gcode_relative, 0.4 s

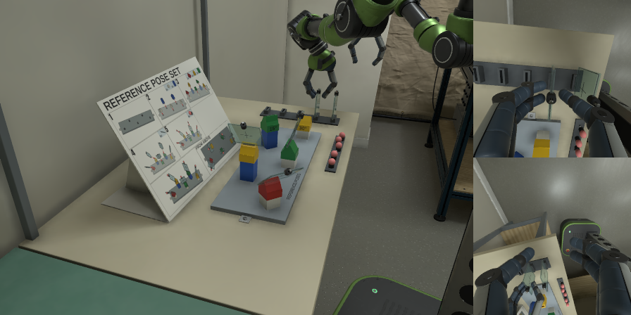R 397 -413 181, -4 10 -99, -99 -10 3, 54, tips 0 -36 145, 12 35 146, -12 35 146. L 475 -205 99, 3 -9 -100, -97 -26 0, 19, tips 0 19 146, 12 -17 147, -12 -17 147. Base. Camera -49 1041 550, 51 -72 -47, -82 -57 0

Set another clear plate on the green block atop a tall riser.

T1 G91 G1 X0.0 Y0.0 Z0.0 A0.0 B0.0 C0.0 S54.6
T2 G91 G1 X-0.2 Y-0.3 Z-2.0 A0.0 B0.0 C0.0 S14.1
T2 M100 (thumb) 0.0 -5.2 0.5
T2 M100 (index) 0.0 4.6 -0.3
T2 M100 (middle) 0.0 3.5 -0.1
